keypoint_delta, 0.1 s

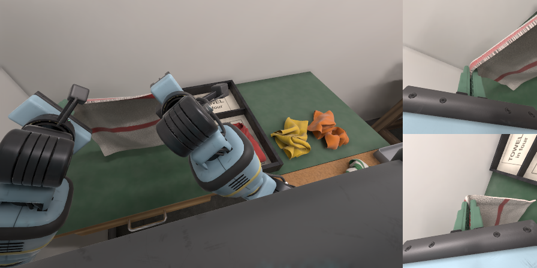R -72 293 365, -24 39 89, 54 82 -21, 5. L -305 290 303, -40 34 85, 50 86 -11, 3. Base. Head -15 52. Camera 1398, 0 79 61, 100 0 0

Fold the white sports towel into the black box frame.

R500500500503504499498496501 L500500500497496500502504499
